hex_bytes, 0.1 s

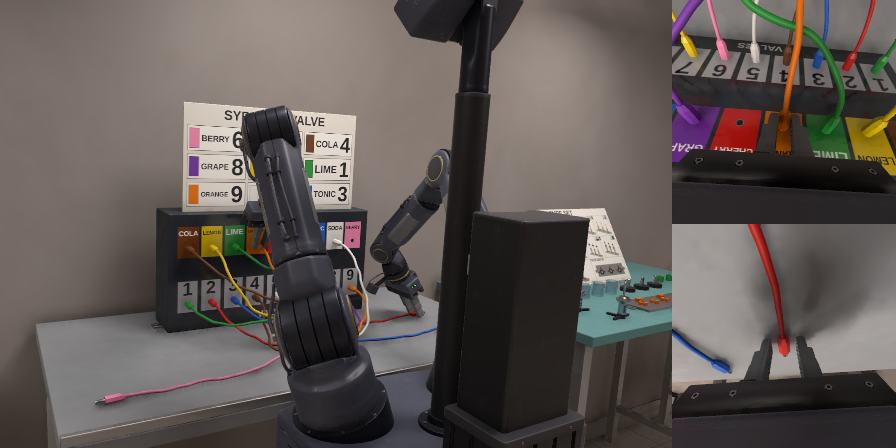R 247 458 1545, 46 85 28, -52 0 85, 29. L -179 262 1400, -27 85 46, -86 0 -51, 14. Base. Camera 475, 1 14 99, 100 -5 0

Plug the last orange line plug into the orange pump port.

800800800800800800FEE800800800800800800BB77FC800801
